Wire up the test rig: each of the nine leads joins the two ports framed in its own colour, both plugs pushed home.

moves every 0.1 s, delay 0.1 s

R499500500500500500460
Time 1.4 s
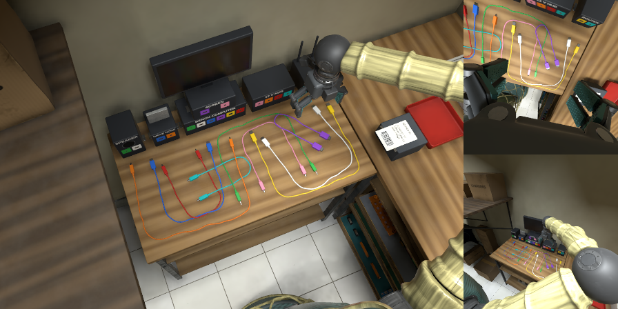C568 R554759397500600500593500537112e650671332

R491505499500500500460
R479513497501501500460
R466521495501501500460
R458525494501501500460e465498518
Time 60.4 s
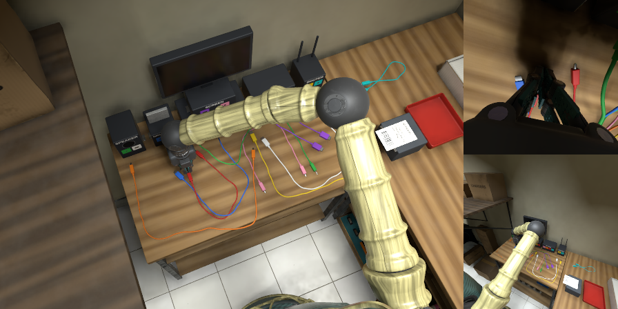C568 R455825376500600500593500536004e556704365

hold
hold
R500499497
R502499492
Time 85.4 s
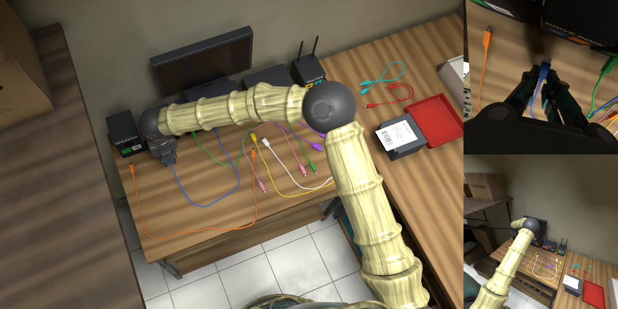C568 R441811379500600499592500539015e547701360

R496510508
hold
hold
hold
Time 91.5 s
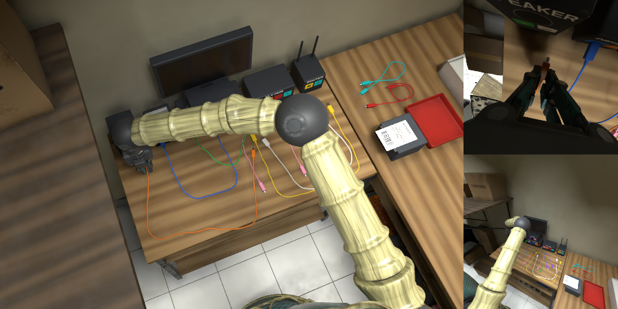C568 R430809371499600501595500532011e538700355

R551497508499497499500e544485512
R546501515499496499500e539492512
R537502522500496499500e532499512
R516505527
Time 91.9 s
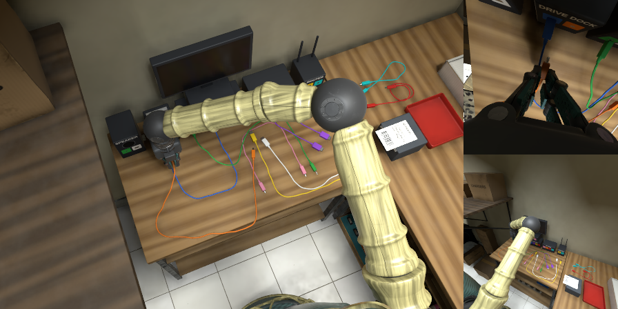C568 R447808375500600500593500537011e551696359

R498508527
R491513521
R493515513500500500500
R498510506
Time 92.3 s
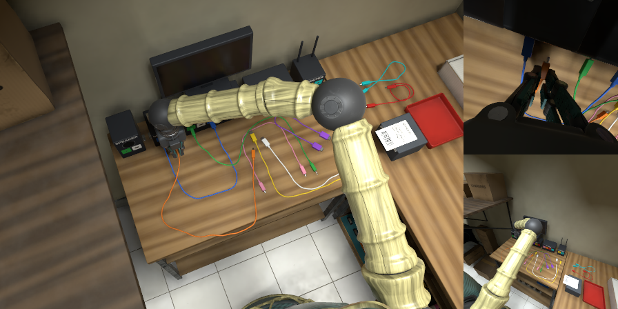C568 R448814386501600499593500538011e552702362

hold
hold
hold
hold
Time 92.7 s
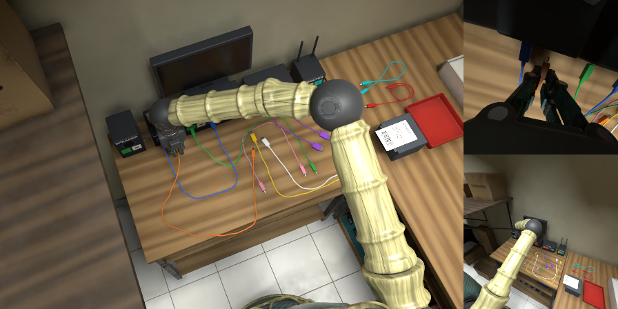C568 R448814387500600500593500538011e552702363

R498500502
R497499505
R497500506
R497500507
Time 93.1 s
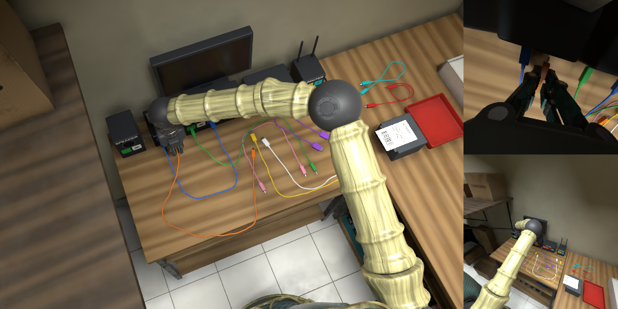C568 R447814388500600500593500538011e552703363

R496500508501500501500
R496500509e499506502
R495499510502500501500e498505502
R494499512503500501500
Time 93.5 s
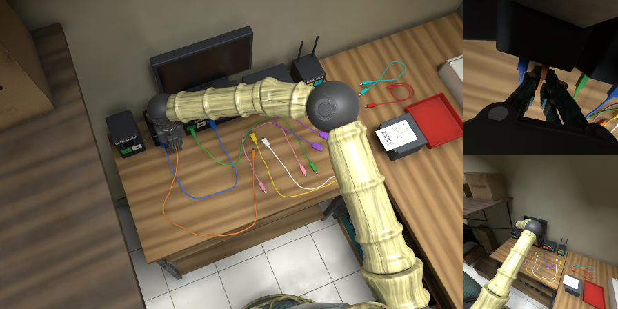C568 R446814391500600500593500537011e551706363

R495499509
hold
R498499504502500502500
R499499500500500501500
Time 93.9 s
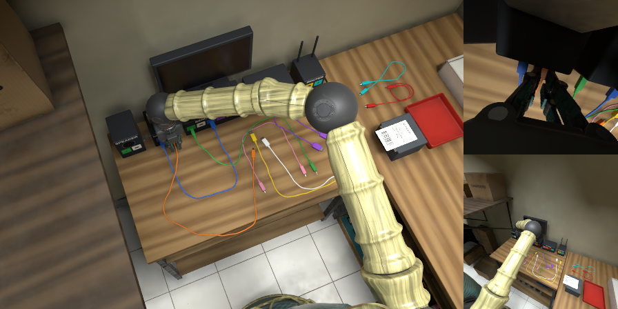C568 R446814391500600500593500537011e550706363

R500499499
hold
hold
R499499499500500500510
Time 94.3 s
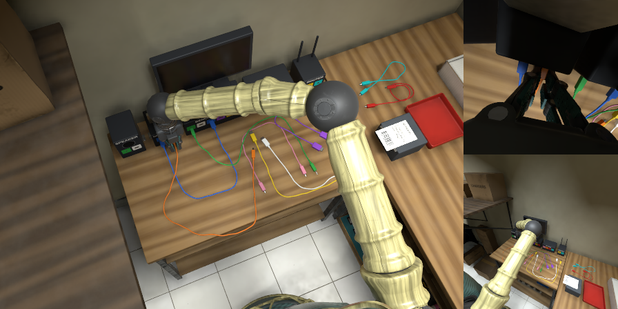C568 R446814391500600500593500537011e550705363

R499499499500500500507
hold
hold
R501496499
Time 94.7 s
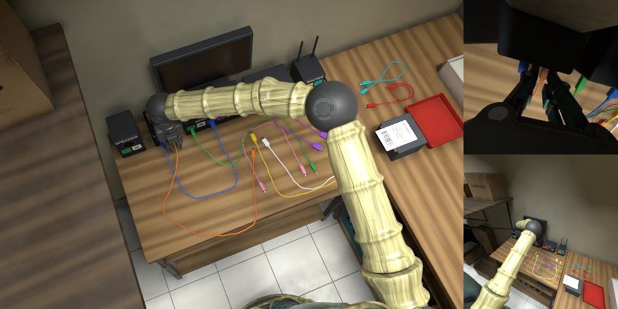C568 R445814391500600500593500537018e550705363

R501487498
R506483497501500501500
R513486496502500501500e516486499
R523493501504500501500e523485500
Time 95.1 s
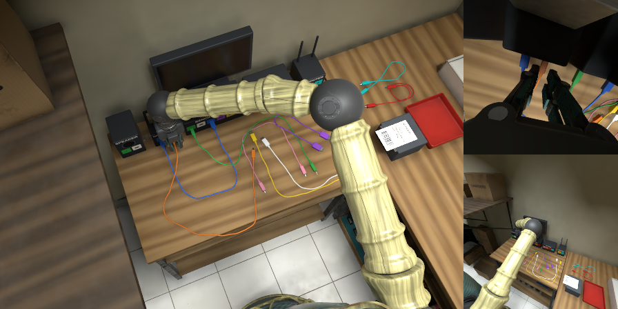C568 R448809390499600501593500537018e554700362

R532499509506500502500e529483500
R534501514506500503500e530486501
R528503514e524494503
R518503511e515499503
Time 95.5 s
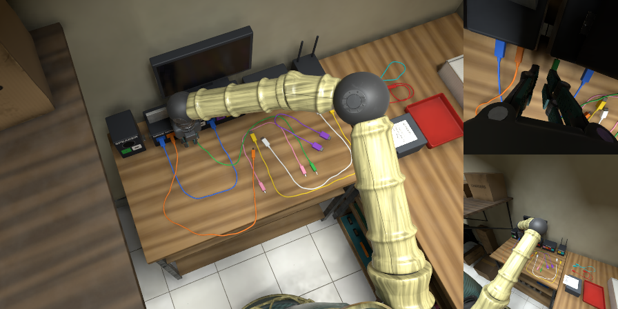C568 R461809395496600509593501537018e566695363

R507502505e506501502
hold
hold
hold
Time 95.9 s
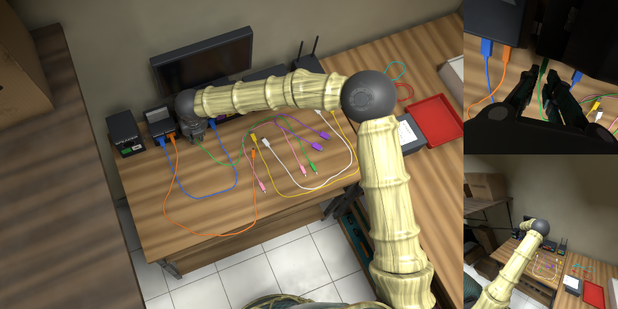C568 R463809396496600508593500537018e568695363

hold
R499506501
R498511503
R499513502
R500511501
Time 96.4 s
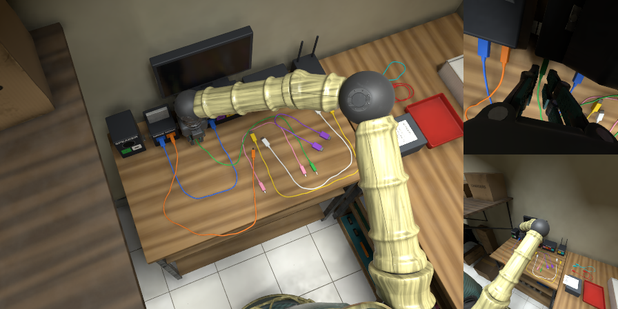C568 R463812397496600508593500537018e567696364

R500506500
R500502500
hold
R500502500500500500482
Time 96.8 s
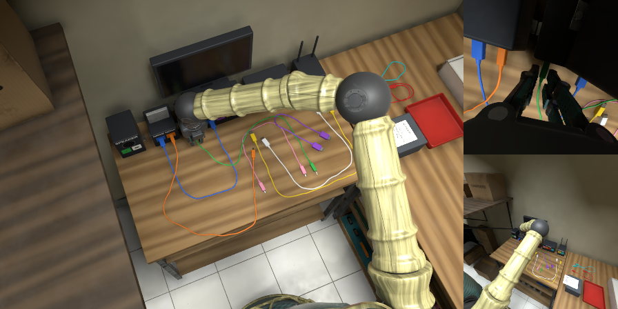C568 R463814397496600509593500537018e566697364

hold
hold
hold
hold
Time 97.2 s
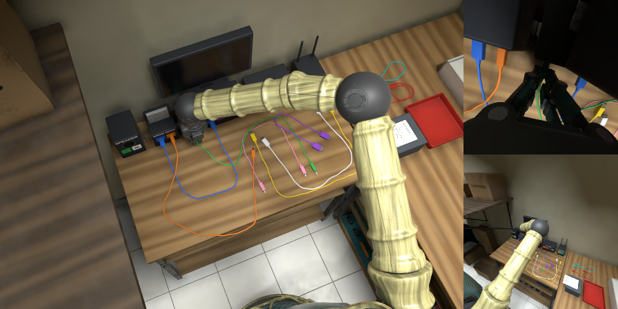C568 R463814397496599509593500537010e566697364

hold
R499501502500500500500
R498501504501500500500
R497501508502500500500e499504502
R495501512503500501500
R496501512
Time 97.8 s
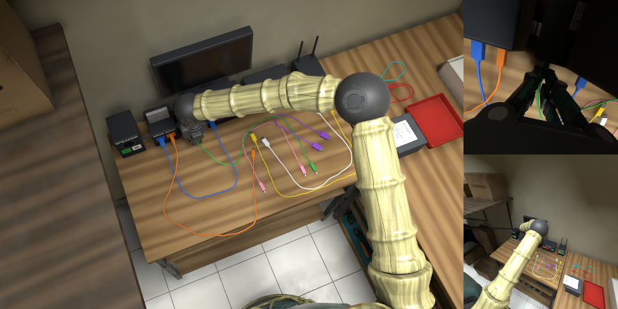C568 R462815398497599510593499537010e565698364

R496501510
R498501505500500501500
R500501500499500500500
R501501499498500500500
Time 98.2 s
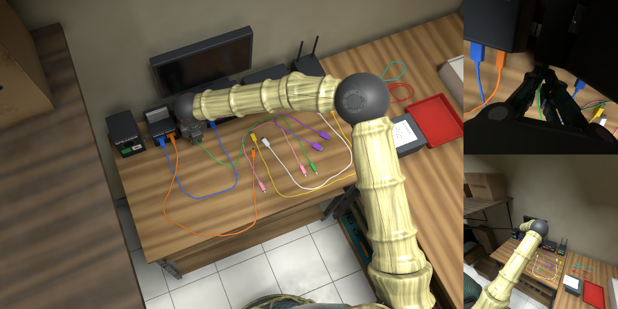C568 R462815398497599510593499537010e565697364

hold
hold
R500501499499500501510
R500501499499500501507
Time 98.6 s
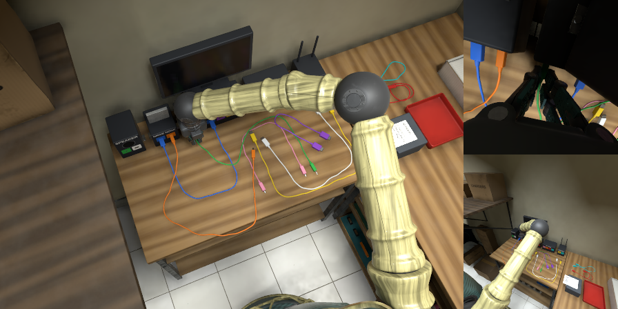C568 R462814398497600509593499537010e565698364

hold
hold
R501498499
R501491498
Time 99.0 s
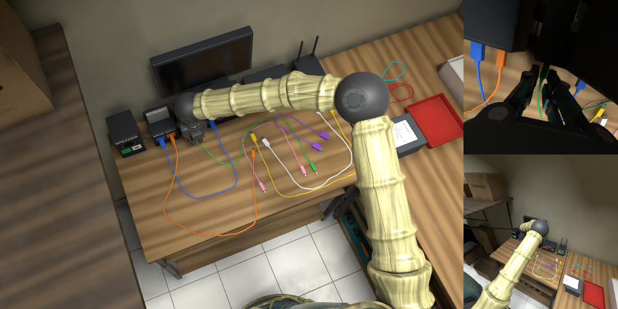C568 R462815397497600509593500538017e565698364

R503484496500499500506
R509484490500495500500
R517489483500489500500e522490499
R530495485500474499500e538497505
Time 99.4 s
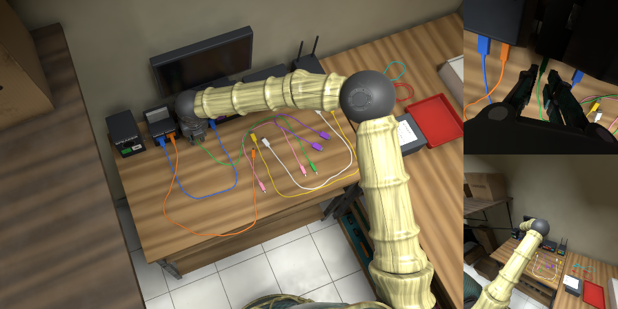C568 R465809394496600509591500543023e571693363

R541498491501460499500e551504509
R546500494501454498500e557509510
R546500493500453498500e556512508
R545500493500453498500e555513506
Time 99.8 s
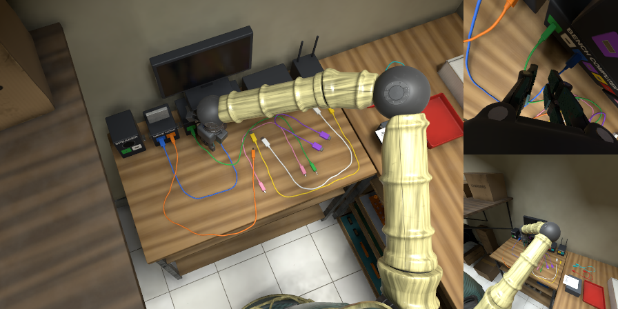C568 R483809390494600507552497585023e594696367

R546500493501453497500e554513503
R547500493501452497500e553514501
R545500493500453498500e551515498
R546500493500453498500e551514495
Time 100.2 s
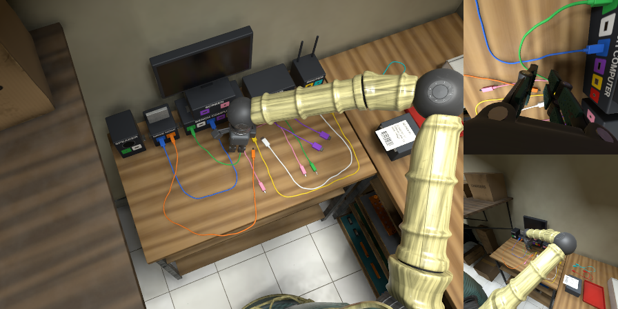C568 R500809387493600505492495600023e612700367

R546500493500453497500e549516494
R545500494501453497500e548515492
R545500494501452497500e546515490
R546500493501453497500e545514487
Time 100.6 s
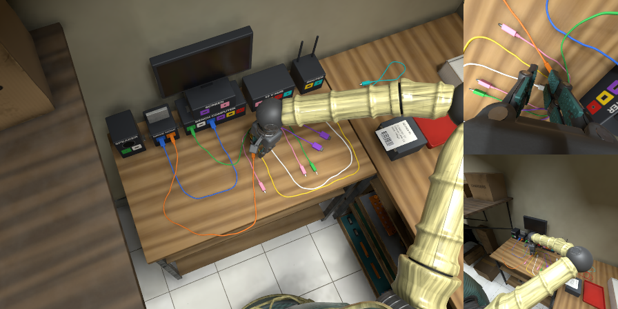C568 R520809384494600501429495571023e634707364

R546500493500452498500e544514485
R545500494500453498500e543513483
R545500494501453497500e541515482
R540502494501457497500e537515483
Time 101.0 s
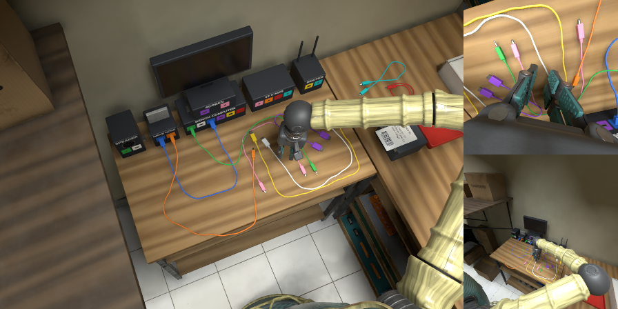C568 R543809381497600500400497499023e658715356

R535506495500463498500e531514485
R527516496500478498500e522514490
R520524497
R510518498
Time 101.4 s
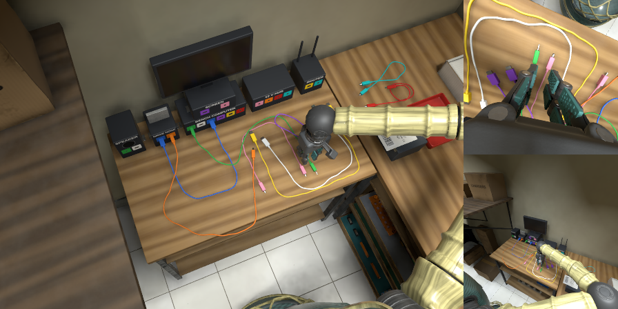C568 R556812379500600500410500457023e668720351

R502505499
R499499499500500500500
hold
hold
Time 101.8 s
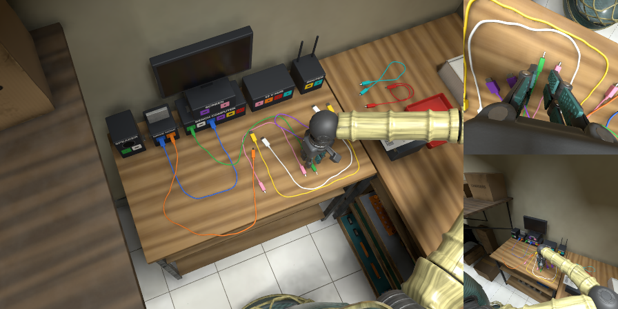C568 R559817379500600500410500456023e670722351

hold
hold
hold
hold
R499500499
